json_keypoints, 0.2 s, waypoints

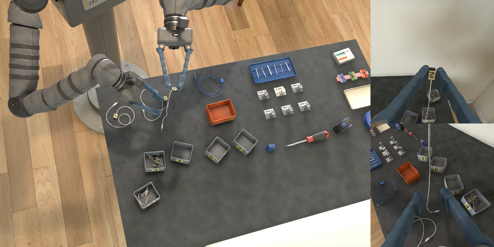R 546 -68 1034, 60 48 -64, 63 -78 0, 36. L 615 -67 1311, 77 -55 -31, -58 -82 0, 13. Camera 941 -390 2226, -22 28 -93, 60 80 10
{"right": {"points": [473.9, -125.6, 1110.9, 528.0, -46.3, 1033.6, 563.0, -90.0, 1033.6]}, "left": {"points": [521.8, -1.3, 1348.2, 605.3, -80.5, 1310.6, 624.2, -53.9, 1310.6]}}

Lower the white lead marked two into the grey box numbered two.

{"right": {"points": [492.8, -101.7, 1103.7, 558.3, -36.6, 1026.5, 570.8, -52.2, 1026.6]}, "left": {"points": [521.8, -1.0, 1348.2, 606.8, -78.2, 1310.6, 622.6, -56.0, 1310.7]}}
